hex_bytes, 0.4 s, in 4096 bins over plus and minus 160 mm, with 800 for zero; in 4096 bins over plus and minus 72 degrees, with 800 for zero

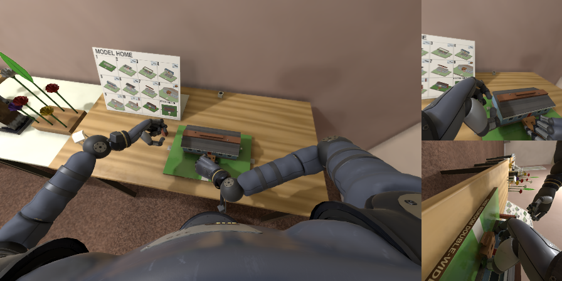R -12 643 274, 14 67 73, -98 0 19, 33, tips 15 14 124, 15 80 125, 6 45 63, -10 43 56, -22 42 51. L -173 527 333, 75 66 2, -13 17 -98, 10, tips 18 -29 106, 18 -65 108, 6 -44 74, -10 -40 66, -21 -39 59. Base. Camera 1479, 0 86 51, 100 0 0

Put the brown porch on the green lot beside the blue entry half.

821803823800800800CDA7F676F8137EB889818800800800800800800800800800800800800800800800E45800800800800800800800800800800800800800800800800800800
